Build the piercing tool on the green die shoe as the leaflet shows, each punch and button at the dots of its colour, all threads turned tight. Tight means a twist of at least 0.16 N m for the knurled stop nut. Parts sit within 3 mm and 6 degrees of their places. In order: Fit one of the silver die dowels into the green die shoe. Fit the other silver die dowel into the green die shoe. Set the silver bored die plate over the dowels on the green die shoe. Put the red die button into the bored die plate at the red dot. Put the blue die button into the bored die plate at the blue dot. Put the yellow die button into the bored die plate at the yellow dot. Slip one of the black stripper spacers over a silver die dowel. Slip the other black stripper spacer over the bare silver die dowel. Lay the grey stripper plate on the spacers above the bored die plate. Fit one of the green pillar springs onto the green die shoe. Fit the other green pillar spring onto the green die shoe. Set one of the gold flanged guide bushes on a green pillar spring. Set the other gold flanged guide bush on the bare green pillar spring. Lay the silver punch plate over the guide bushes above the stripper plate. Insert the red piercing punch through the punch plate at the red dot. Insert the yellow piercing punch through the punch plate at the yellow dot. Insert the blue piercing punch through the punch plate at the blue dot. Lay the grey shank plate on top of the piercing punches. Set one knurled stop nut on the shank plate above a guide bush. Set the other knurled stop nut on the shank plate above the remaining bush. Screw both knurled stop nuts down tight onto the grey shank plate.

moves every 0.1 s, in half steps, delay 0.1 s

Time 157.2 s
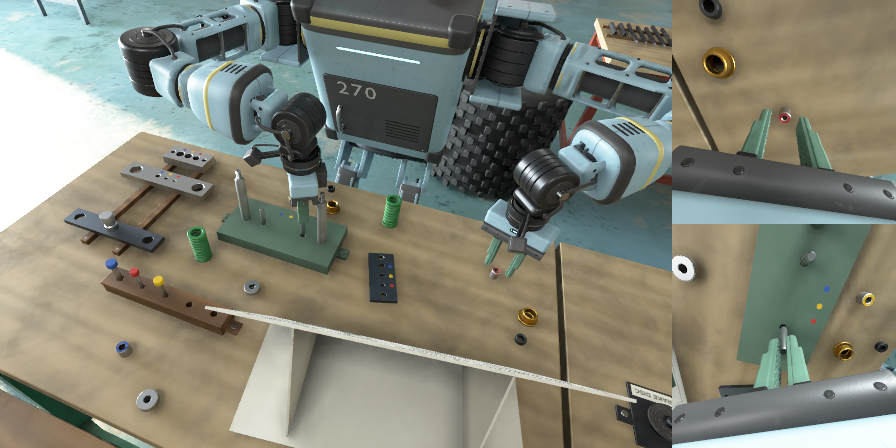C545 R486636387499600502485498599009e420575424 L584646368501600500427500568032e655574392

R500520500
R501522501
R501522501
R501514501
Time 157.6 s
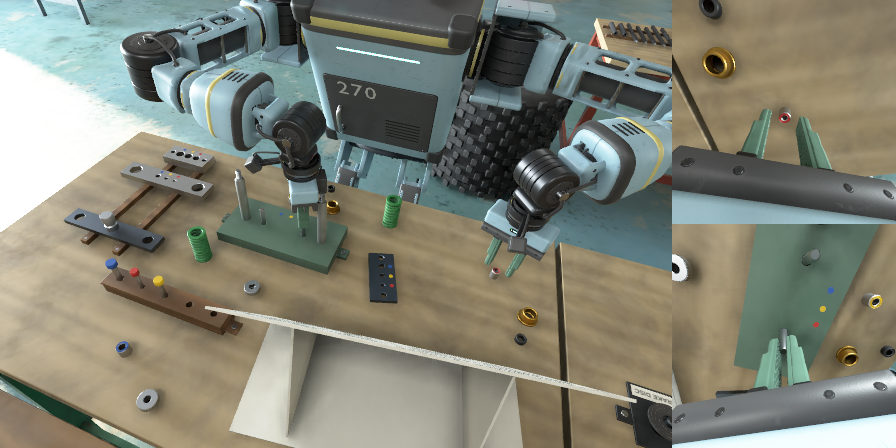C545 R486641387498600501485499599009e420578424 L584646368501600500427500568032e655574392

hold
hold
R501502501500500500513
hold
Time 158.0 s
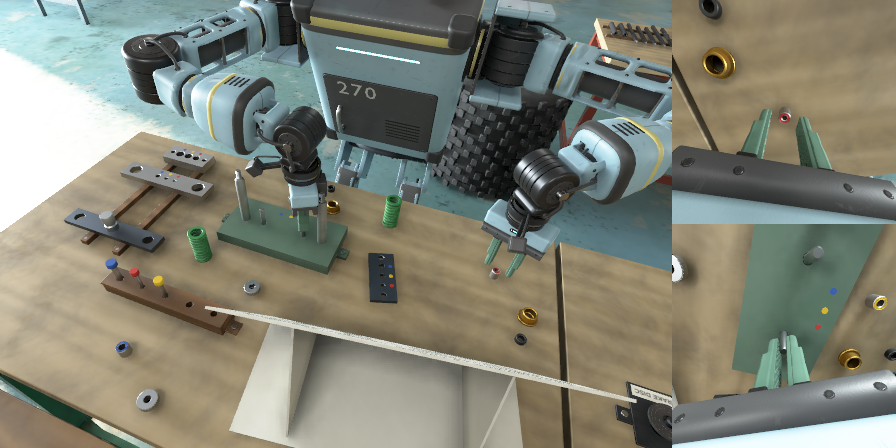C545 R486642387498600501485499599009e420578424 L584646368501600500427500568032e655574392

hold
hold
R499486499
R496464499500498500500
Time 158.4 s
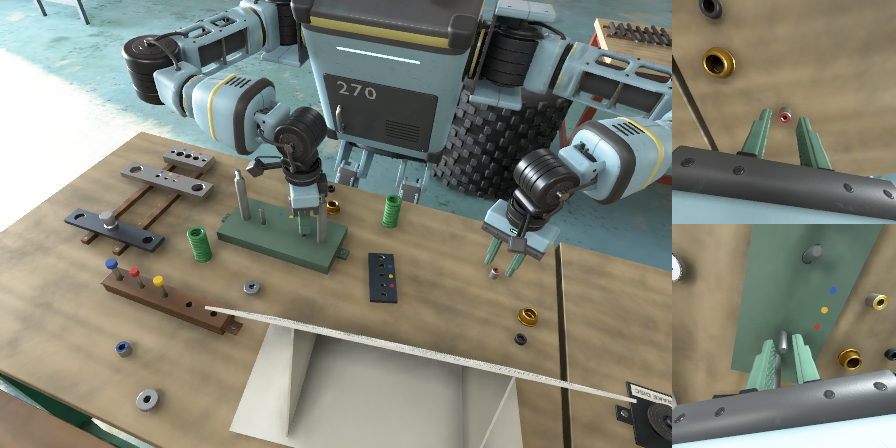C545 R486640387498600501485499599022e420578424 L584647368501600500427500568032e655574392

R482450513500482500500
R457450536500458500500e455466537
R437462553500438500540e440472556
R427478560500428500540e436486569
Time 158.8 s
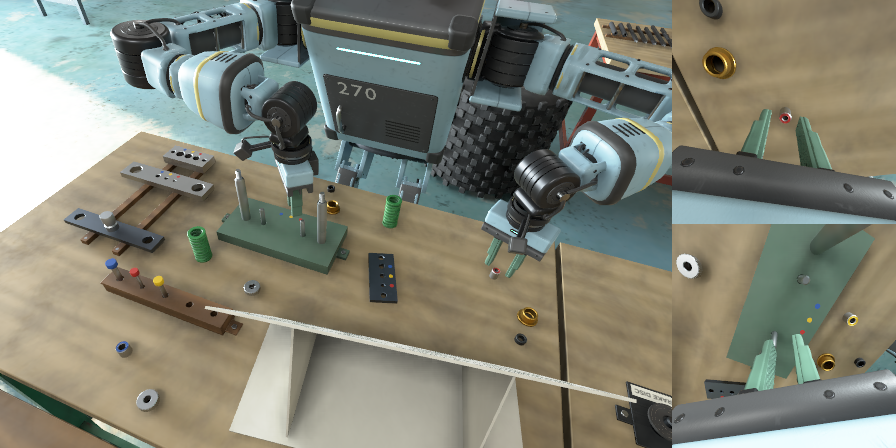C545 R478631394498600501458499591031e412572431 L584647368501600500427500568032e655575392

R426488562500426500537e435494579
R426492562501424499500e440498584
R426492562500422500500e446500590
R426496565500422500500e452500595
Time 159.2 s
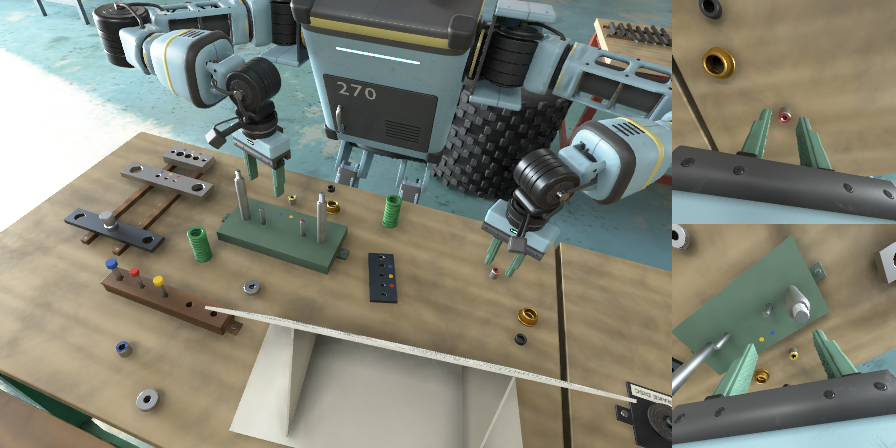C545 R462629407499600500416499554068e399571450 L584646367500600500427500568032e655574392

R426500565501424501500
R426502562501424501500
R427506560500424500500
R426512562500422500500
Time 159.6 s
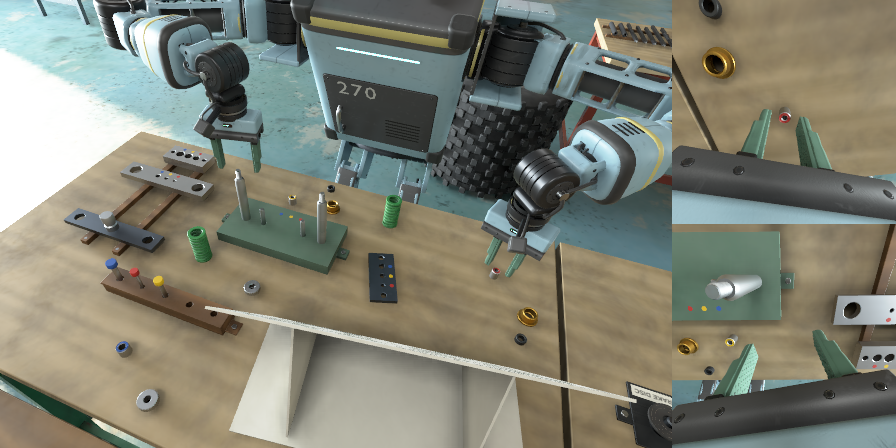C545 R446629421499600500400499500068e390573474 L584646368500600500427500568032e655574392

R426514562500422500500
R427518563501424501500
R429522562500424503500
R429522559500424503500
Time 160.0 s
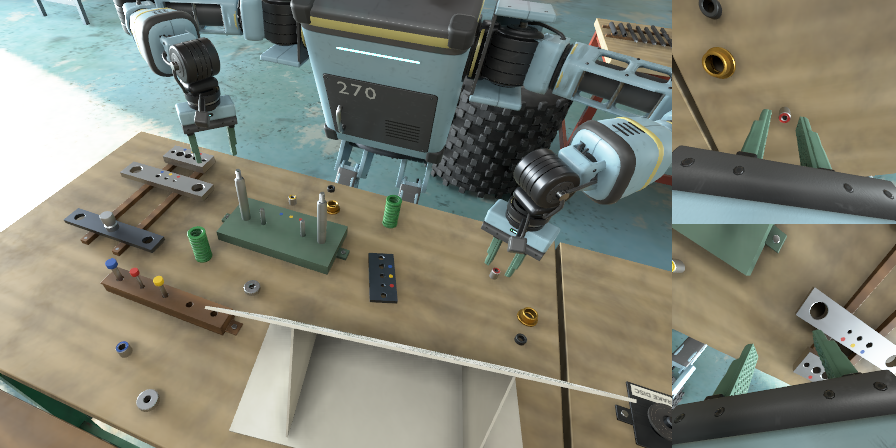C545 R431633436499600500416500446068e390575500 L584646368500600500427500568032e655574392

R429522559501426501500
R429524559501426501500
R438526552500434500500e528502583
R459528536500456500500e519504549
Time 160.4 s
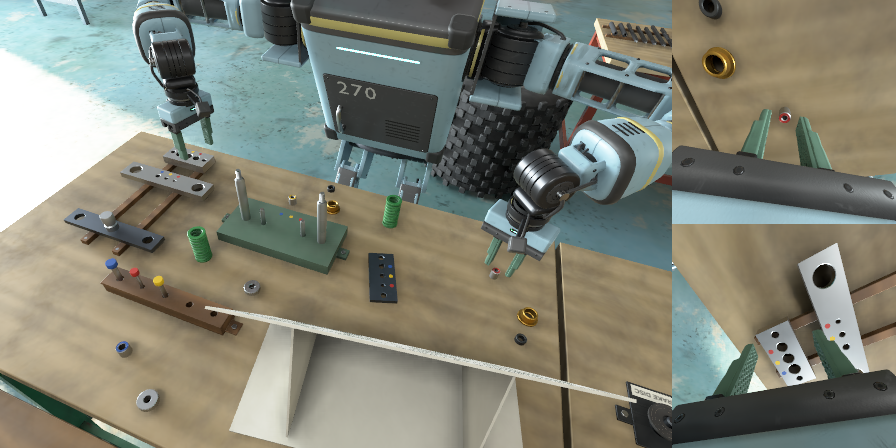C545 R416639448500600501454500411068e395575522 L584646368500600500427500568032e655575392

R478526517500476500500e509504523
R490514504e503502506
hold
hold
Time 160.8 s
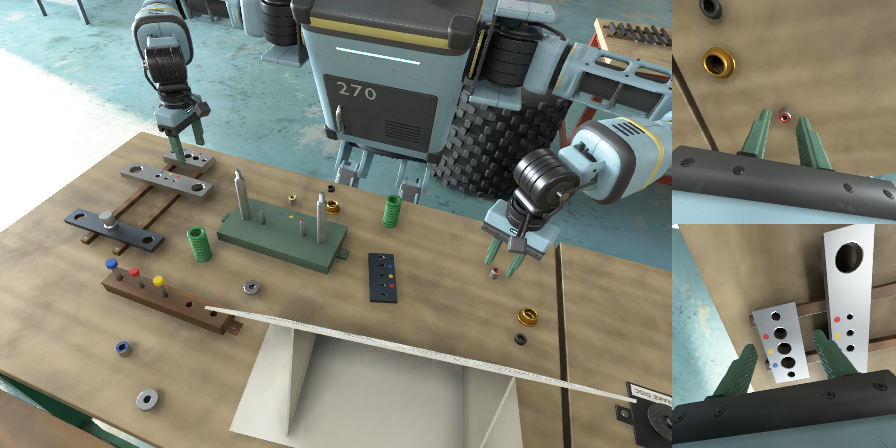C545 R413642451500600501463500407068e397576525 L584647368501600500427500568032e655575392

hold
hold
R503514503
R503526506
R503530506
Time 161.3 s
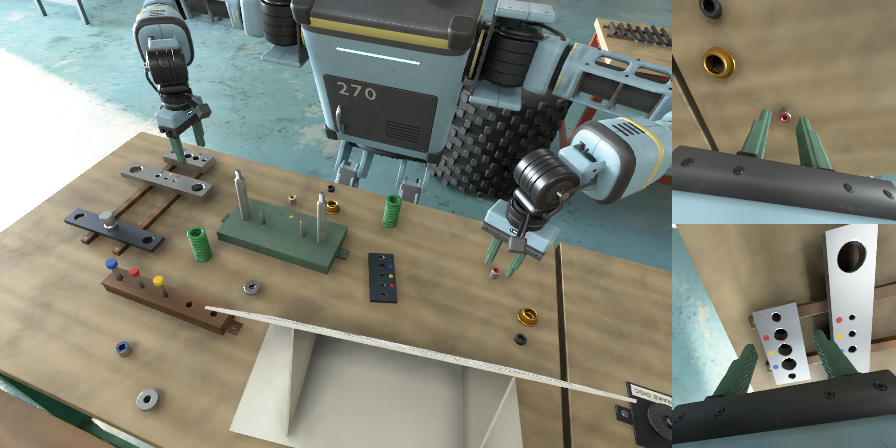C545 R413645451500600501463500407068e397576525 L584646368501600500427500568032e655575392

R500526503
R500516500
R500506500500500500474
hold
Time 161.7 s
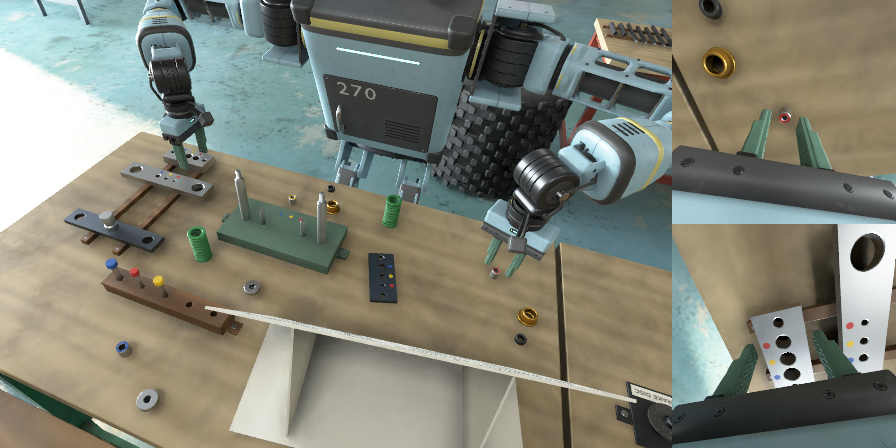C545 R413649452500600501463500407064e397576524 L584646368501600500427500568032e655575392

hold
hold
R501496499
R508480491
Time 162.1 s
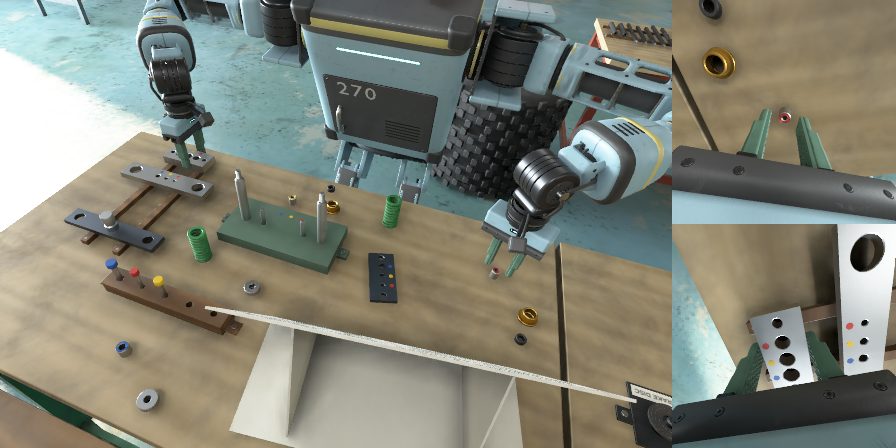C545 R414648452500600501463501407052e397576524 L584646368501600500427500568032e655575392

R518458481
R538436464
R556418448
R564414440
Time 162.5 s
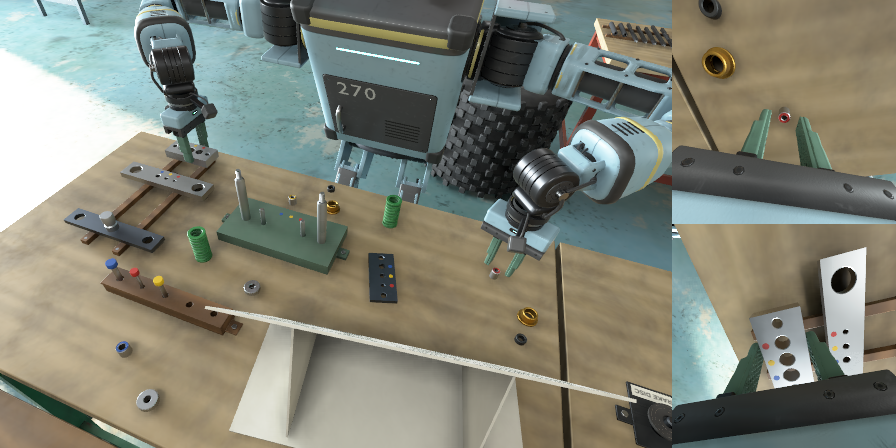C545 R423634443500600501463500407052e393576515 L584646368501600500427500568032e655575392

R566414438
R566416438e481474384
R567418437e490464381
R570426434e501460376
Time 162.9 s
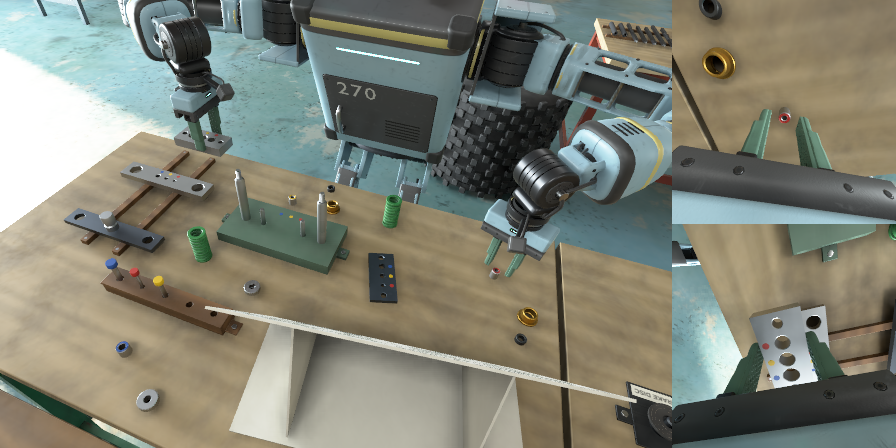C545 R435619431500600500463500407052e389571491 L584646368501600500427500568032e655574392

R575434431e514460368
R580446427e526460367
R584458422e541464369
R587472420e551470373
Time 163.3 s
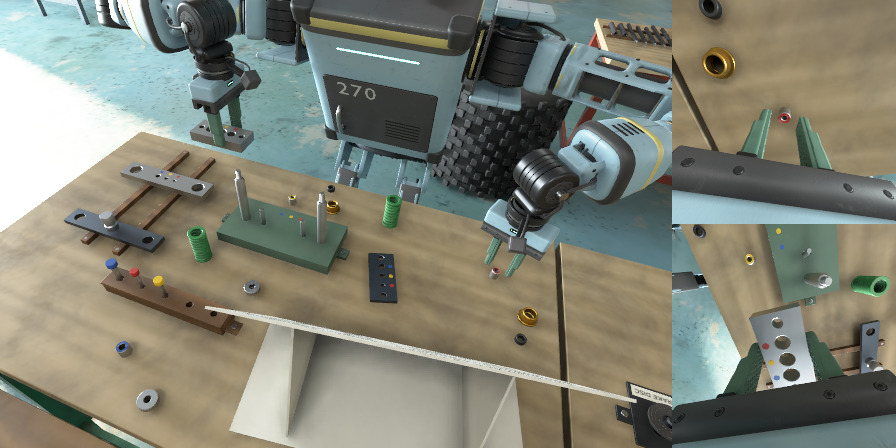C545 R452608414500600500463500407052e394563463 L584646367501600500427500568032e655574392

R589482420e561472380
R591490418e568480387
R587498420e572488397
R573526434e564502420
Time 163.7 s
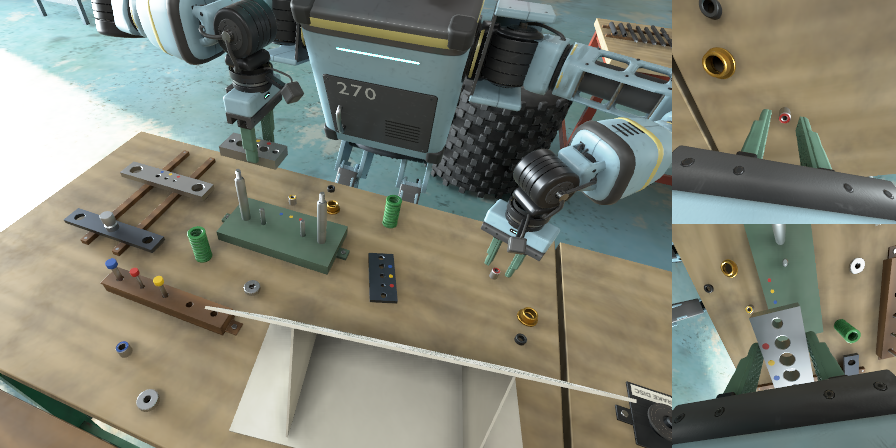C545 R471606397499600501463500407052e408559439 L584647367501600500427500568032e655575392

R553558451500500500500e544524443
R528588474e521544467
R507600493e507552484
R497580500e497542497
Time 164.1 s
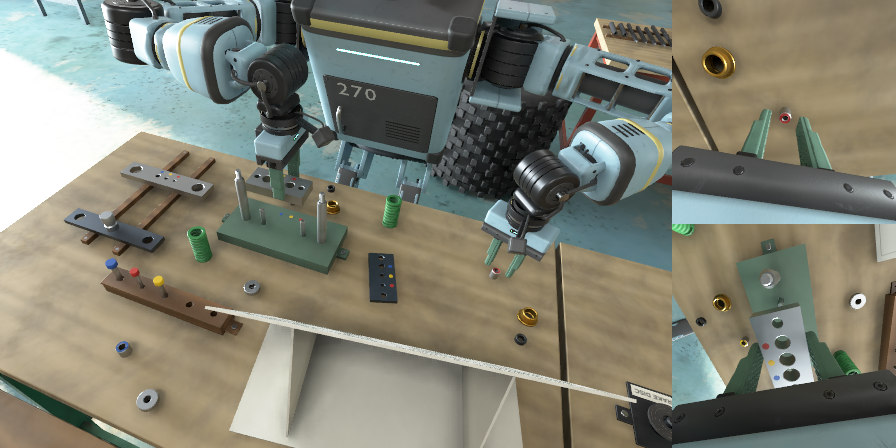C545 R479623389499600500463500407052e414567430 L584646367500600500427500568032e655574392

R497558503e499530499
R497526503e500512500
Re500502500
hold
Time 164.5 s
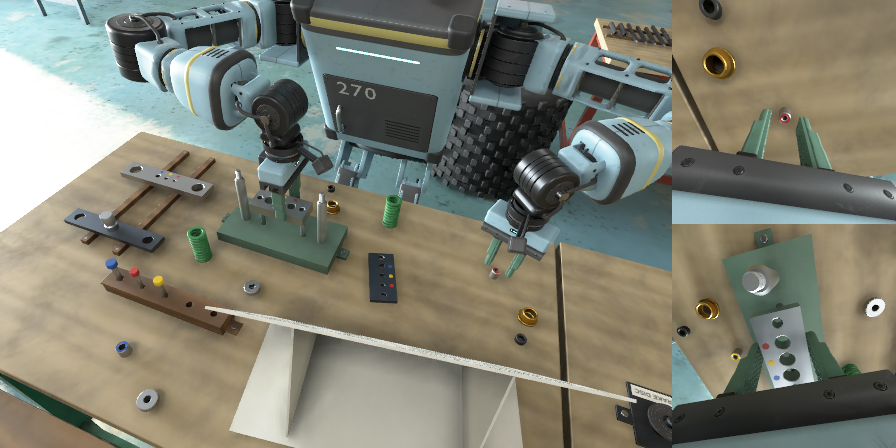C545 R478632390499600500463500407052e414571430 L584647367501600500427500568032e655574392

R499496501
hold
R500500500
R501502499
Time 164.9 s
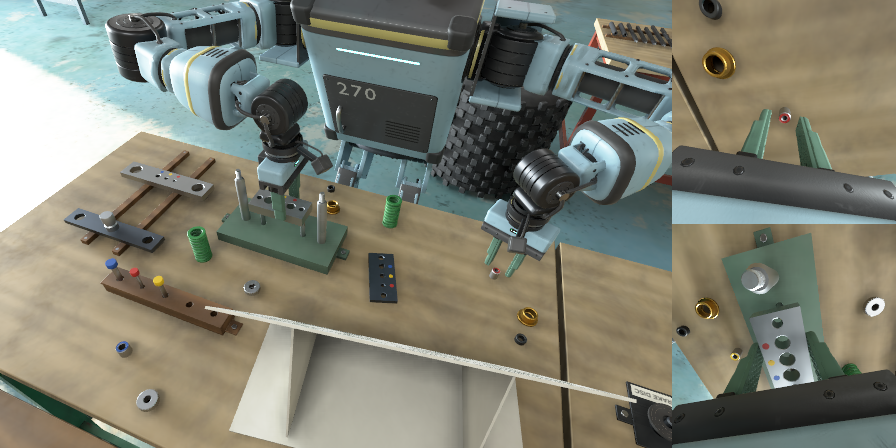C545 R478632390499600500463500407052e414571430 L584646367501600500427500568032e655575392

R501504499
R500506500
R500508500
R501508501
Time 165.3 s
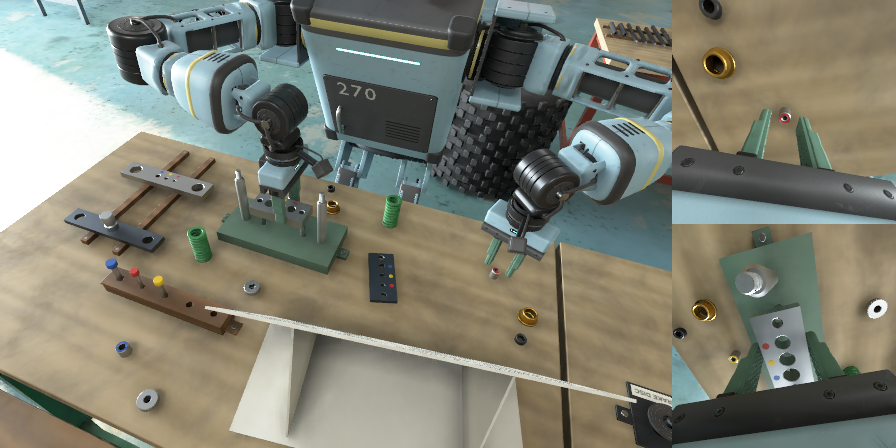C545 R478634389499600500463500407052e414573429 L584646367501600500427500568032e655575392

R501514501
R501522501
R500530500
R500532500
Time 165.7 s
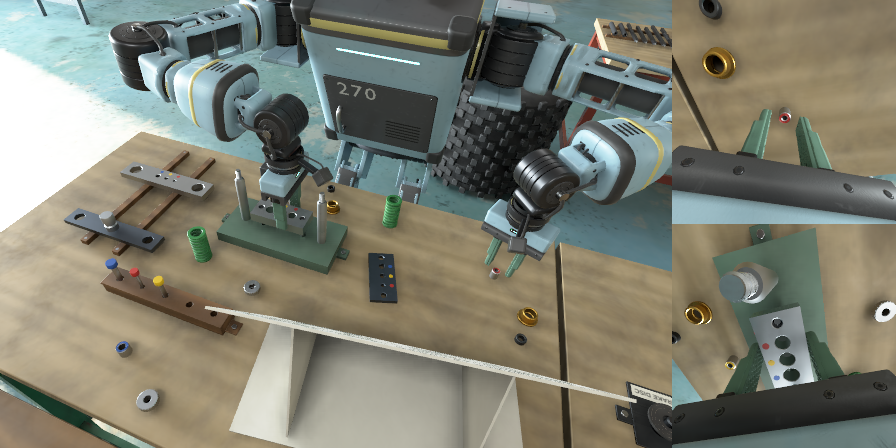C545 R478641389499600500463500407052e414576429 L584647367501600500427500568032e655575392

R500530500e501510499
R501520501e501504499
R501508501e501502499
hold
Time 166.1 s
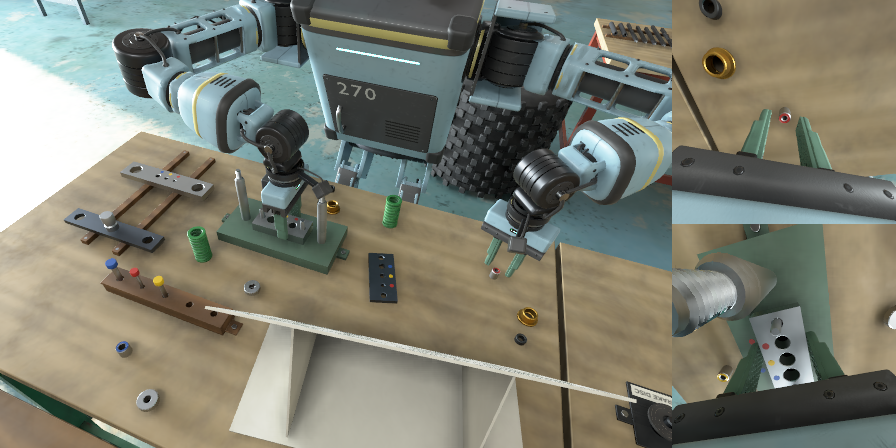C545 R478645389499600500463499407052e414578429 L584646368501600500427500568032e655574392

L500500500
hold
R499502501500500500511 L500502500
L501508504
L504518510
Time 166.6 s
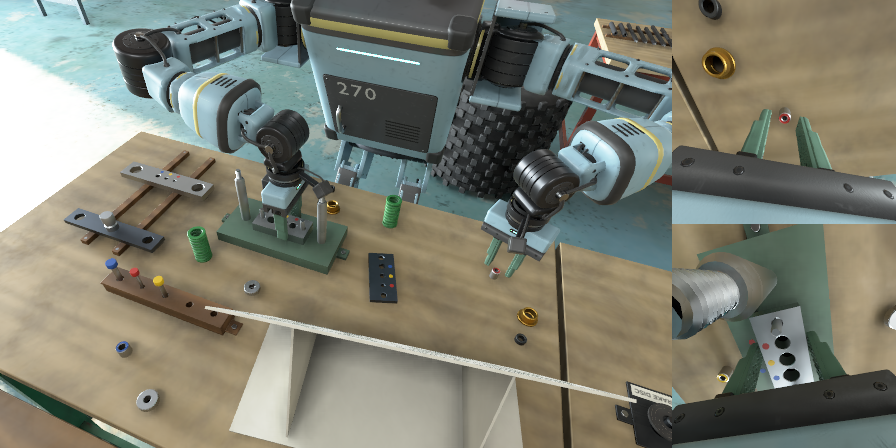C545 R478645390499600500463499407063e414578429 L584647368501600500427500568032e655575392

L503522508
R500498500 L501520501
R491478497 L500512500
R479452493 L500504500500500500476
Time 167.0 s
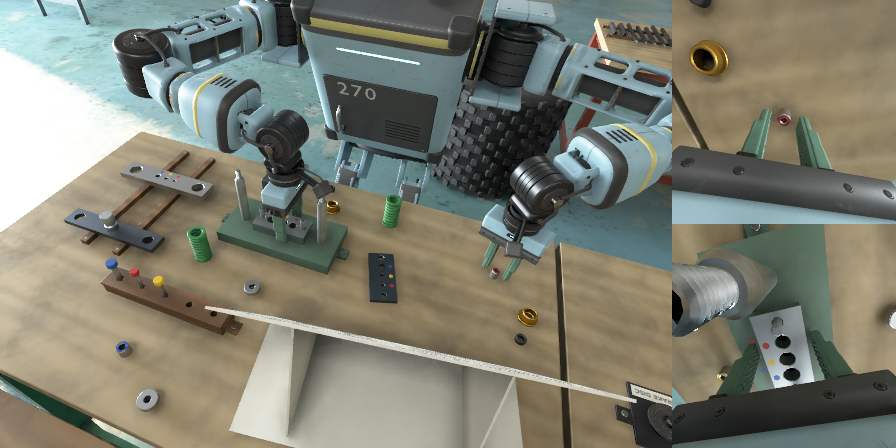C545 R478644389499600500463500407063e414577429 L585651369501600500427500568032e655576392

R455430486
R432418481
R419412477e471450539
R415414476501500501500
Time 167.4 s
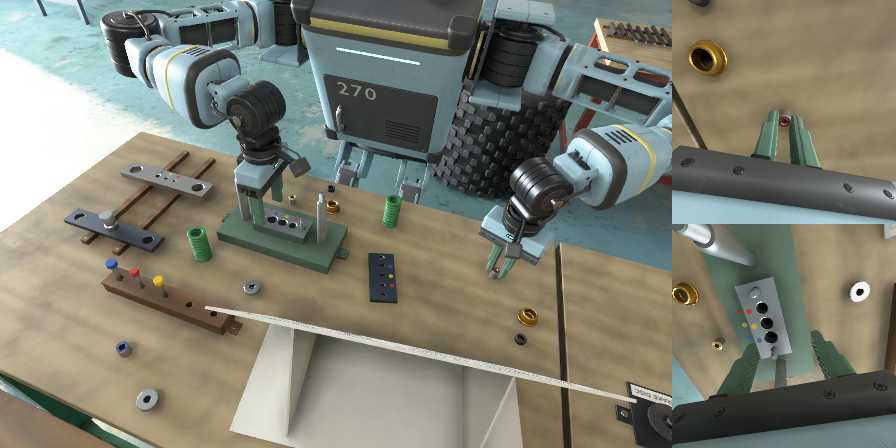C545 R465627386499600500463500407063e408569437 L585651369501600500427500568015e655576392

R409424473
R402442472 L497496500
R392472470 L487480502500502500500
R386502468 L473462505500504500500
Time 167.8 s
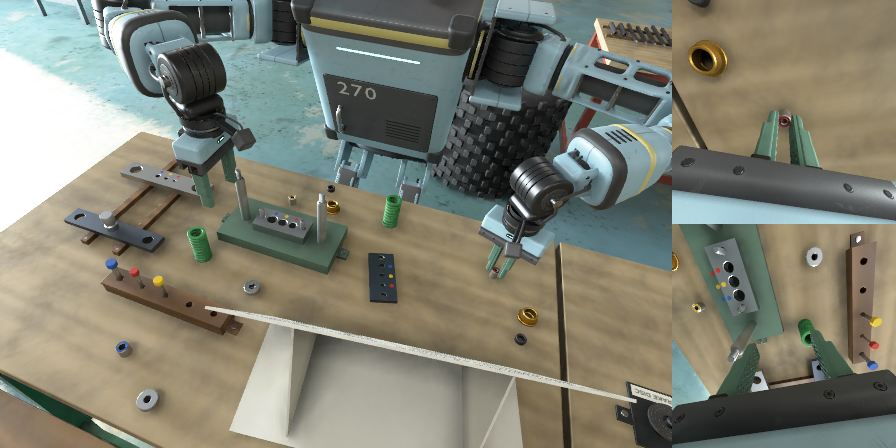C545 R441614380500600501463501407063e402564445 L583648369500600500427500569015e655575392

R388526469e485514521 L445444511500506500500
R396538472e488516519 L420434517500508500500
R425542480e493514510 L407428518500510500500
R459538488e497514503 L406426520500510500500
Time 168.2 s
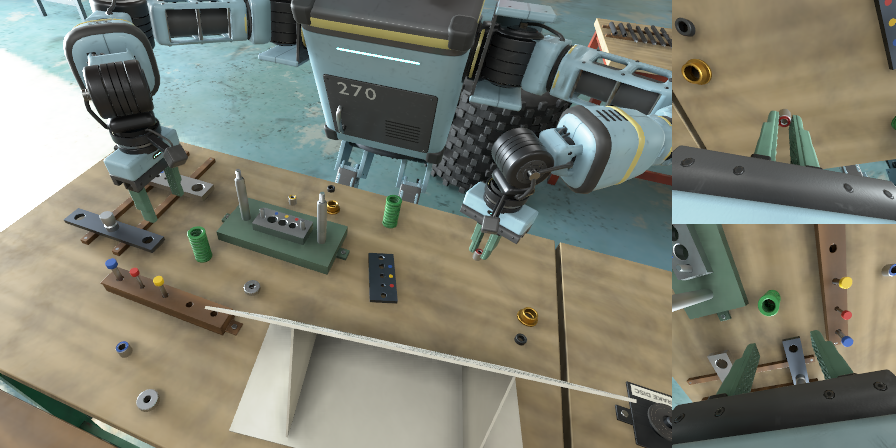C545 R422621375500600501463501407063e400568448 L568636372501600500431501573015e644570381

R486522495 L406428520503510500500
R496508499 L406430520503510500500e407454446
L403432520501512501500e402452458
L398436521499512501500e398452465
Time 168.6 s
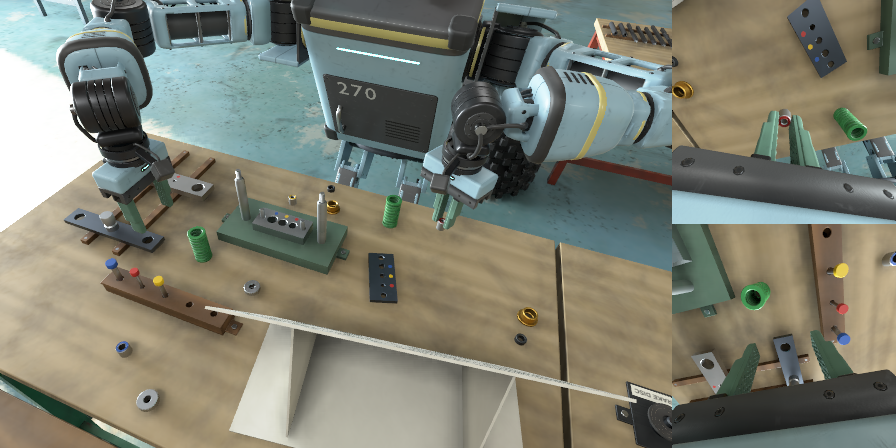C545 R420624375499600501463501407063e400569448 L548621376501600501437500578015e624560370

L393446521500512500500e391460469
L389456523500512500500e384466476
L386468523501512501500e381476485
L384478524501512501500e381482493
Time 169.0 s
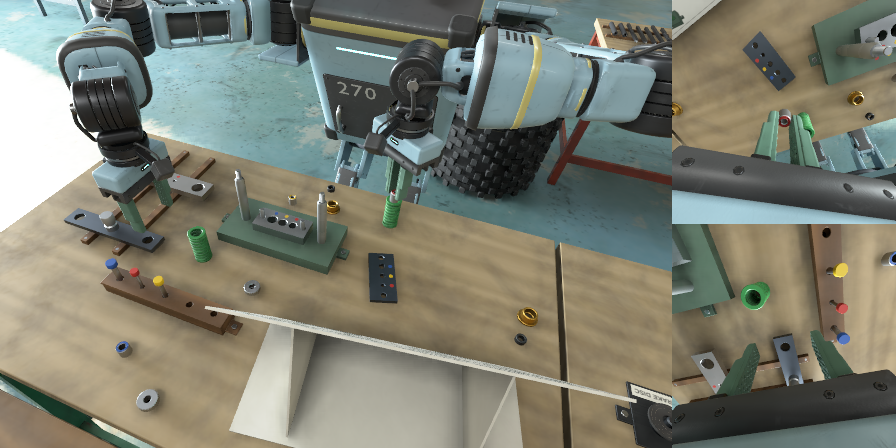C545 R420624375499600501463500407063e400569448 L524611381501600501444500583015e599553365

L382486524500514503500e378488502
L383492523499514501500
L383500523499512501500
L386512523500512500500
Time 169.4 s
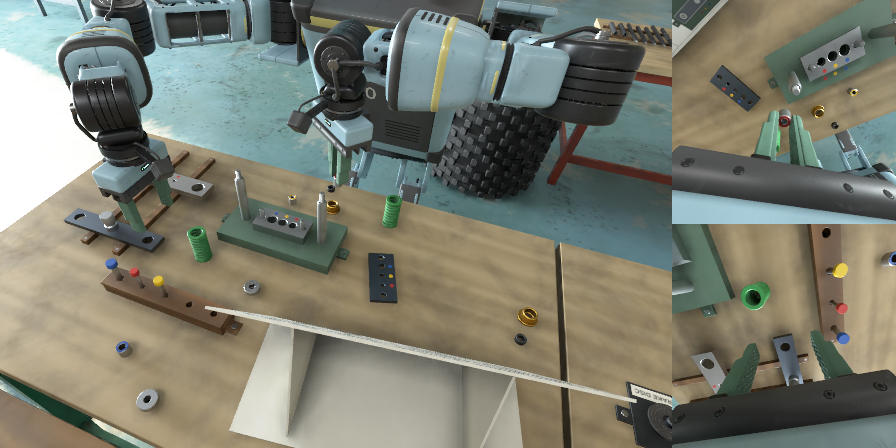C545 R420624375499600501463501407063e400569448 L498609387501600500453500588015e572551367

L401542518501512501500e407526521
L424576512500508503500e429538515
L459602505499504501500e462552505
L487608499e484558496
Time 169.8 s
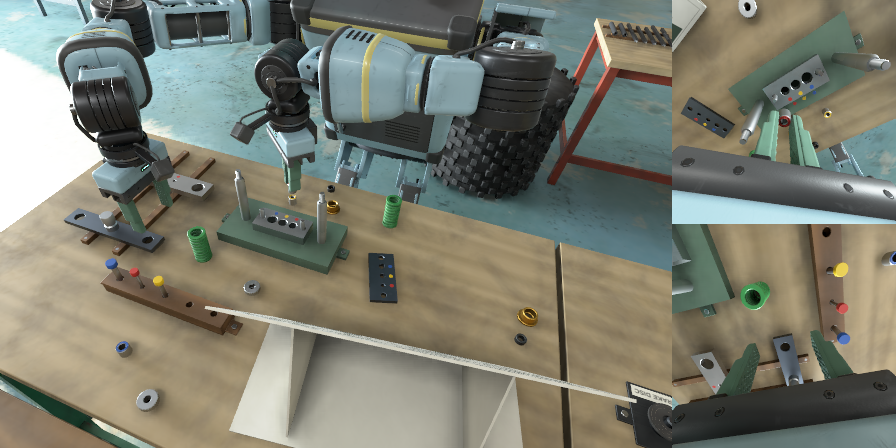C545 R420624375499600501463501407063e400569448 L482623390501600501458500591015e556560370

R501498499 L501588496e497546494
L504566499e499534496
L501528499
L500510500
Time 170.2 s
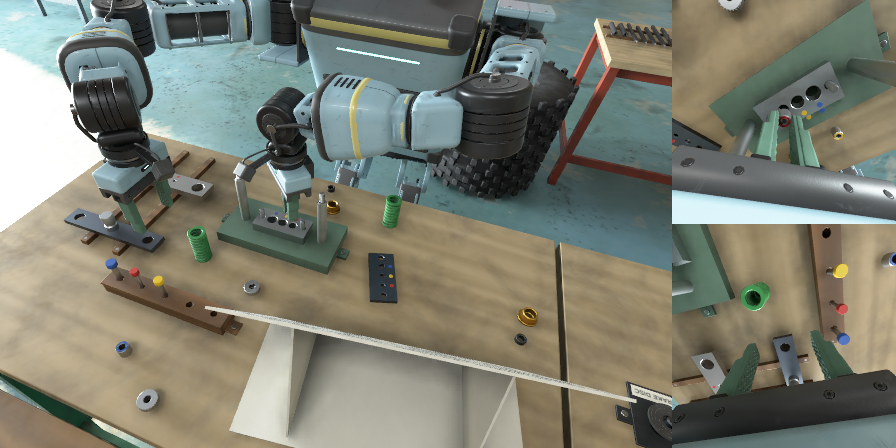C545 R420624375499600501463501407063e400569448 L482637390501600500458500591015e555567370

hold
hold
L503504500
L504508501499500501500
L504510501
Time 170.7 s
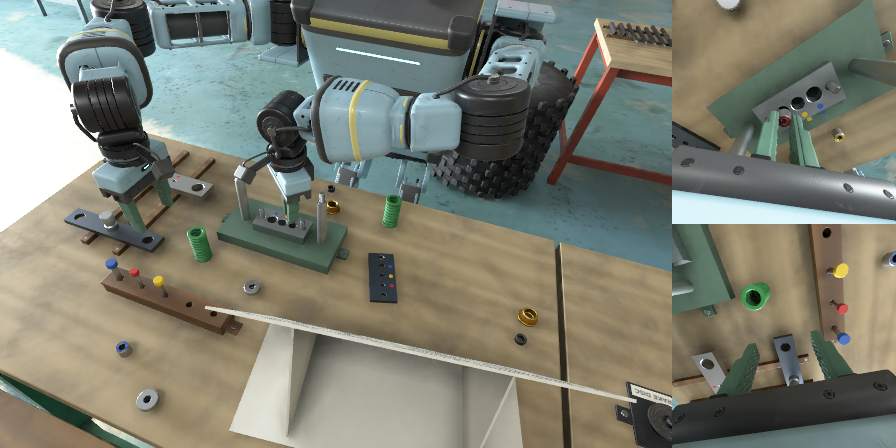C545 R420624375499600501463501407063e400569448 L482638390500600500458500591015e555567369

L503512500
L500514500
L500514500
L500518500
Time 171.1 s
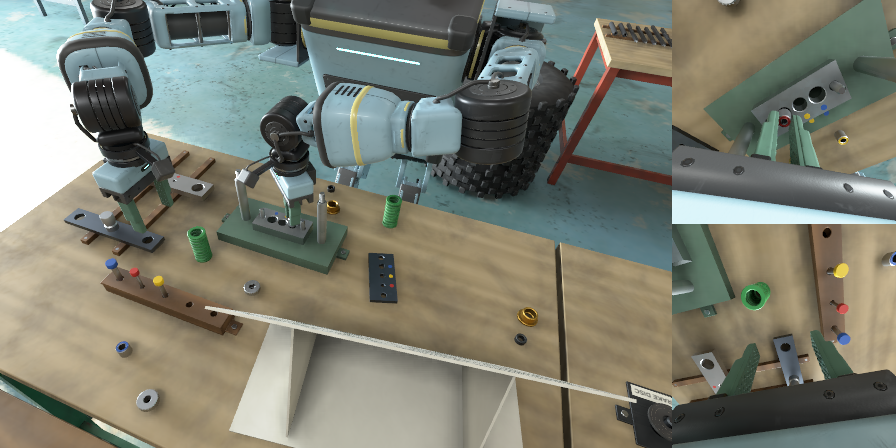C545 R420624375499600501463501407063e400569448 L483641390500600500458500591015e555569369

L500520500
L500514500
hold
hold
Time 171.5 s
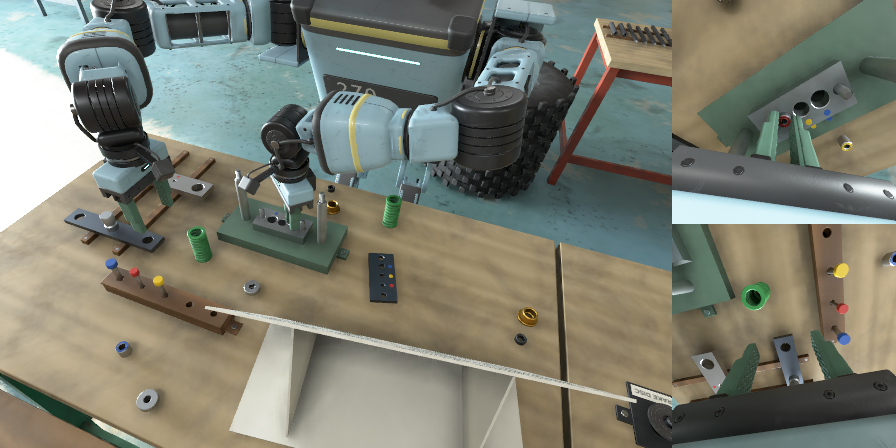C545 R420624375499600501463501407063e400569448 L483644390500600500458500591015e555571369

hold
R510506479500502500473 L500500500500500500512
R521512453500506500500
R534518425500508500500
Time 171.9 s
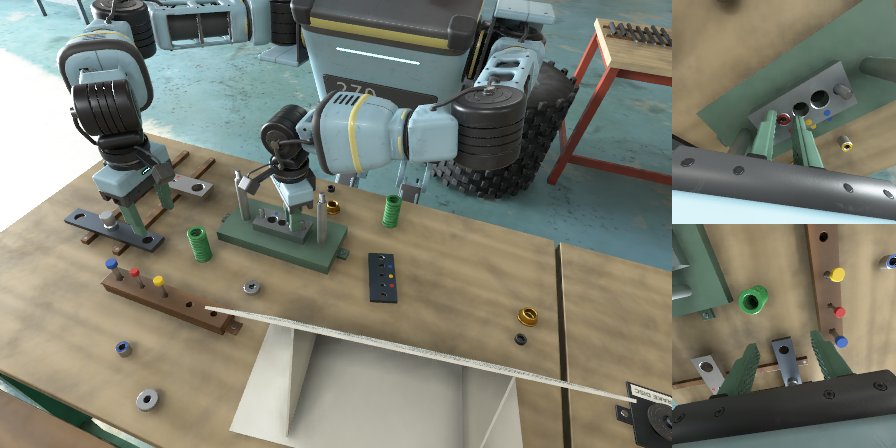C545 R422625370499600501461501408048e402570443 L482644390500600500458500591027e555571369

R543522405500510500500 L501496499
R547522398499512499500 L500478500
R544520403499512499500 L500454500
R533524429500508500500 L501424499
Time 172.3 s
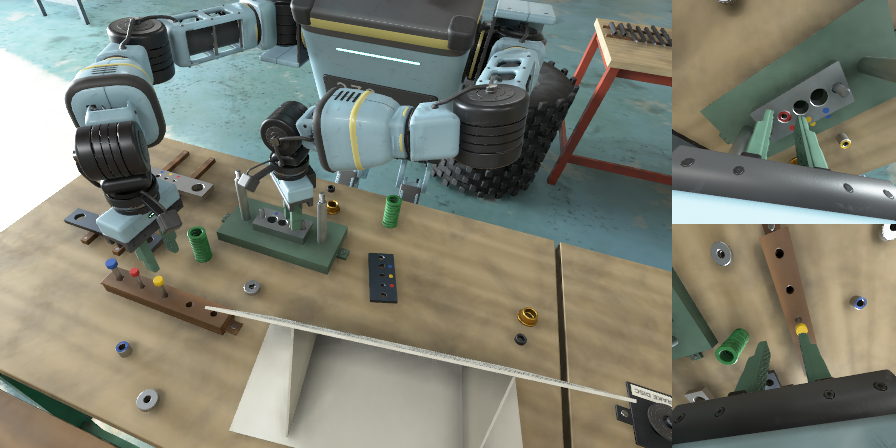C545 R432630347500600501453501411036e419573425 L483637390500600500458500591027e555568369

R521528459499504501500 L506406489e513446501
R507518482 L519428454e532460492
L536464420e549482484
R499502499500502500500 L557488404
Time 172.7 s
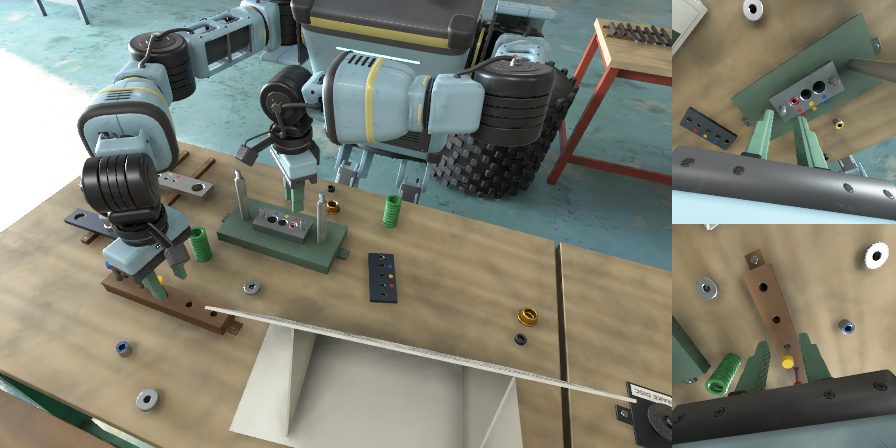C545 R434633344500600501452501412036e426575420 L488624378500600500458500591027e562560367

L571496413
L590498437
R500498500 L603496458e602496484
Re500494500 L611494469e609492491
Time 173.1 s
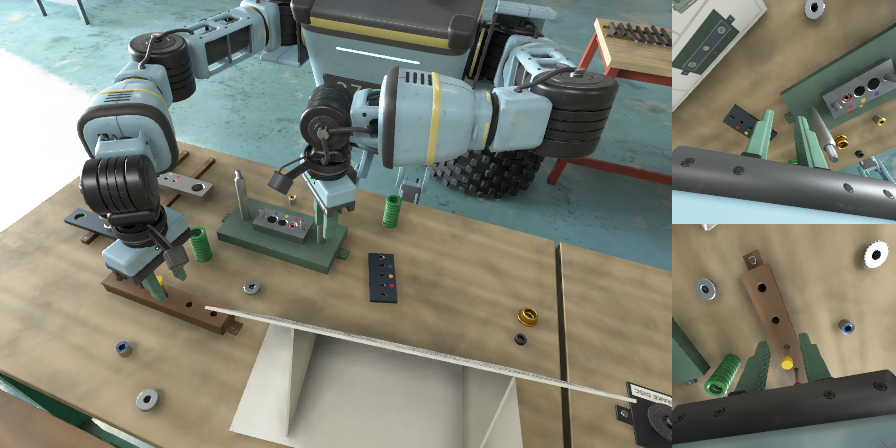C545 R434633344500600501452501412036e426576420 L505623366500600500458500591027e582561363

L613494473e612494500
L609494474e608498507
L603500477e599500513
L575510483e569506512
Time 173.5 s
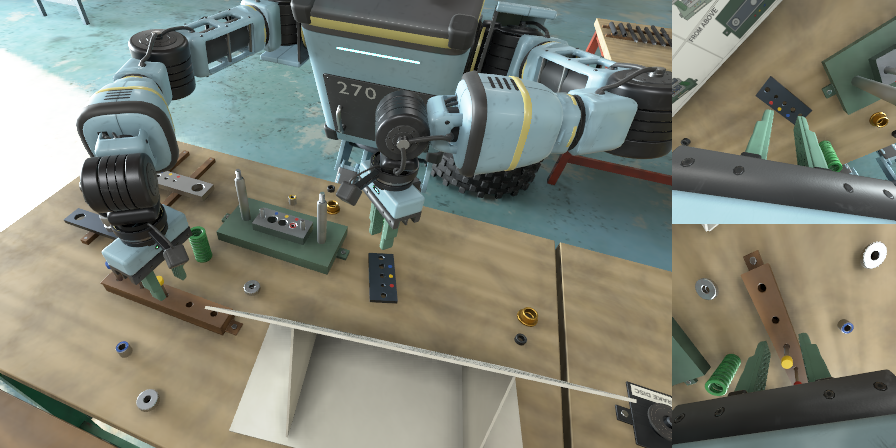C545 R434633344500600501452501412036e426575420 L529623360500600500458500591027e606560364

L539516491
L515516496
L504506499
hold
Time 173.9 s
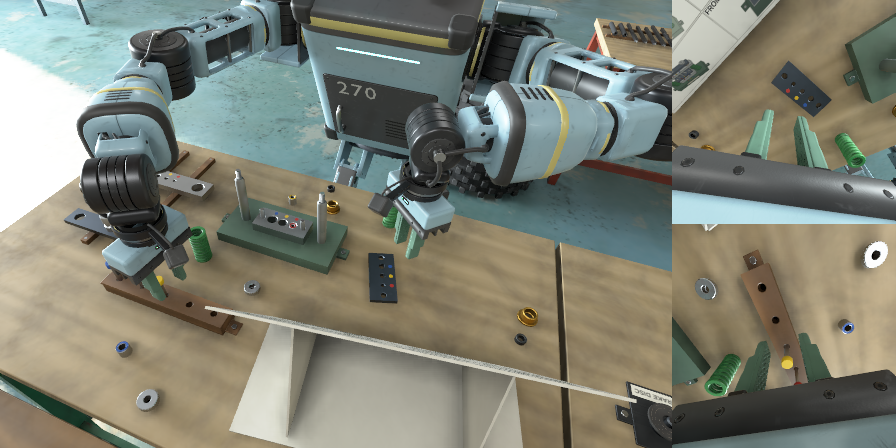C545 R434633344500600501452501412036e426574420 L534625359500600500458500591027e611562365

hold
B504498500
B515494500
B529488500
L494504492501500499500 B541482500
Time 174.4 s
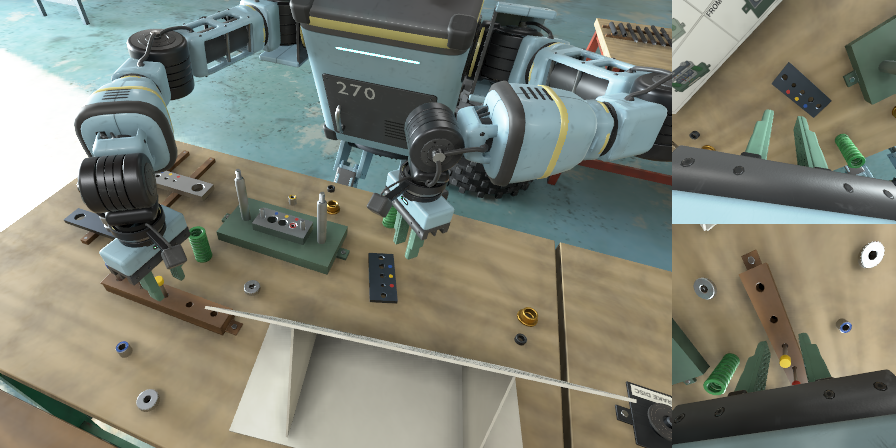C545 R430632340500600500452500412036e421574415 L530624355500600500458500591027e606561360

B546480500
L496502499 B541482500
B530487500
B514494500
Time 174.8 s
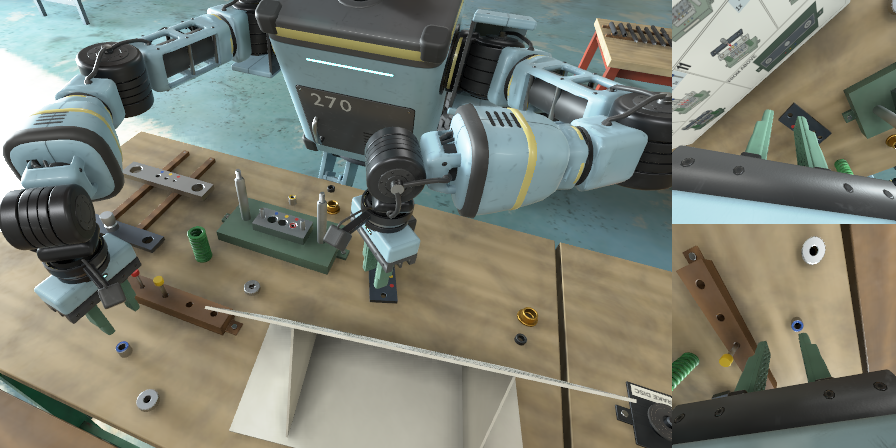C545 R416634326500600501452501412036e408574401 L516625341501600501458500591027e593561346

hold
hold
hold
hold
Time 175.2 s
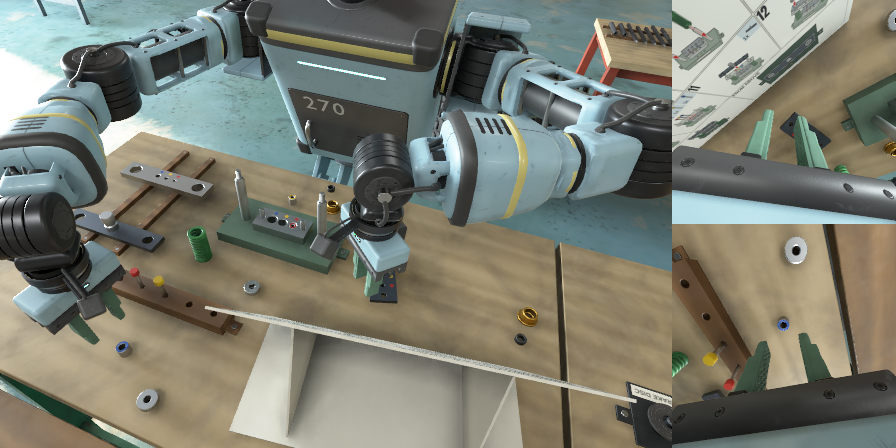C545 R416633325500600501452501412036e408574401 L516625341500600500458500591027e592561346

hold
hold
hold
R500524500500506500500
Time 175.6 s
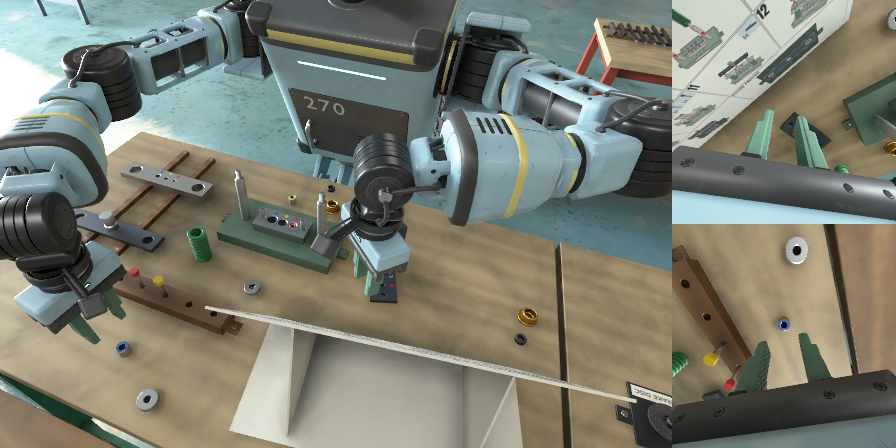C545 R416633325500600501452501412036e408574401 L516625340500600500458500591027e592561346

R501550499500514500500
R501560499500518500500
R501548496499516501500
R501528499499510501500
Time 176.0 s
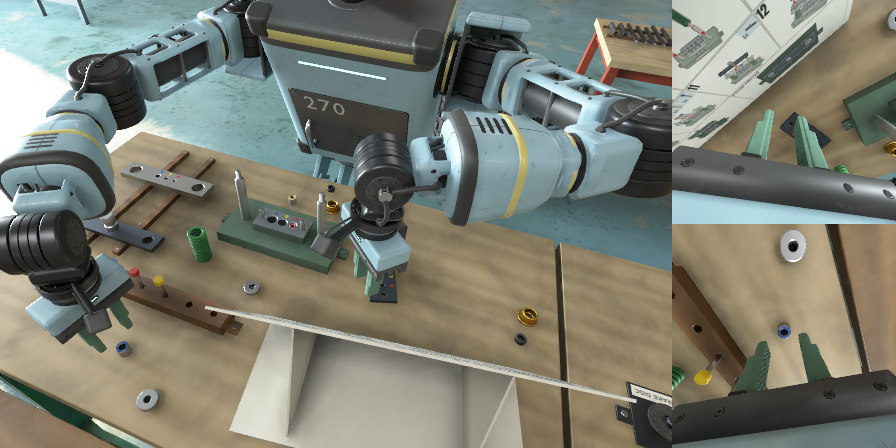C545 R415643325500600501443500418036e409580400 L516625340500600500458500591027e592562346

R501510501500504500500
R499500501
hold
R500500500
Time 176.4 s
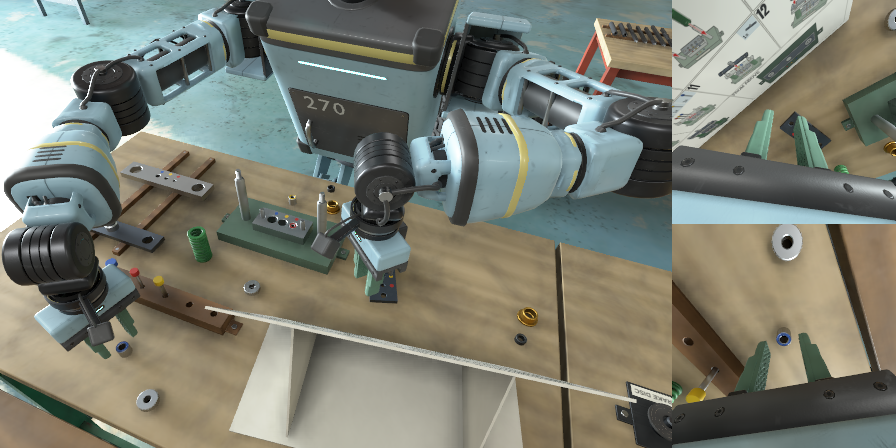C545 R416645325499600501441500419036e409581400 L516625340500600500458500591027e592561346

R499508501
R497518503
R497522503
R499520501
R500512500
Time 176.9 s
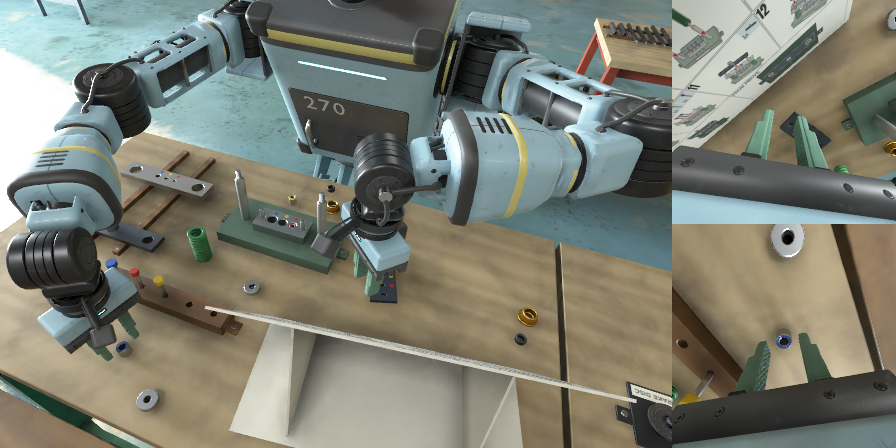C545 R415649325499600501441500419036e409583401 L516625340500600500458500591027e592561346

R501504499500500500474
hold
hold
hold
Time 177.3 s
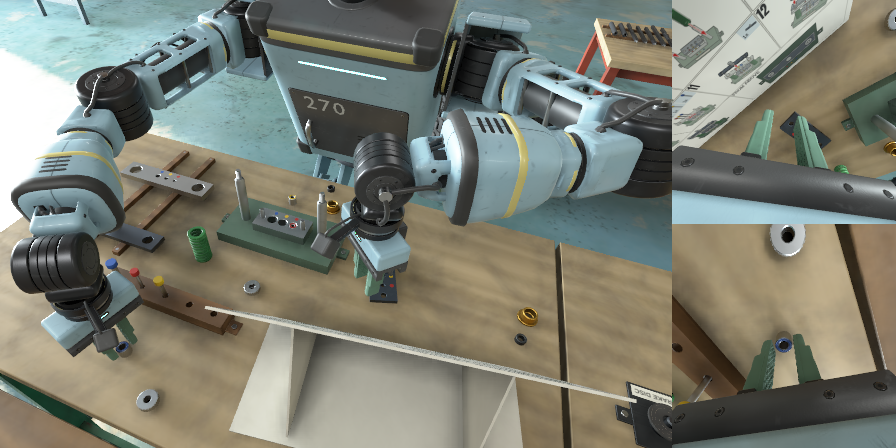C545 R415650325499600501441500419019e409584400 L516625340500600500458500591027e592561346

R500496500
R503478503
R513460510
R541456529e469468520
